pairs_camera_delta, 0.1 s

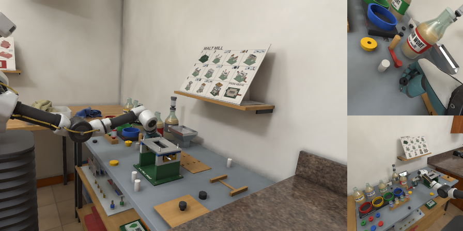R -129 188 1200, -8 97 21, 23 -19 95, 20, tips 15 29 124, 21 64 126, 4 64 125, -12 59 122, -27 60 109. Base. Camera 471, 8 -97 -22

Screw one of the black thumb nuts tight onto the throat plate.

position x=+2 y=-14 z=-4 grip=-15 thumb thumb_x=+1 thumb_y=+11 thumb_z=-3 index index_x=+0 index_y=-7 index_z=-2 middle middle_x=+0 middle_y=-3 middle_z=-1 ring ring_x=+0 ring_y=+1 ring_z=+0 little little_x=+0 little_y=+0 little_z=+0 | base forward=+0 left=+0 turn_left=+0.0
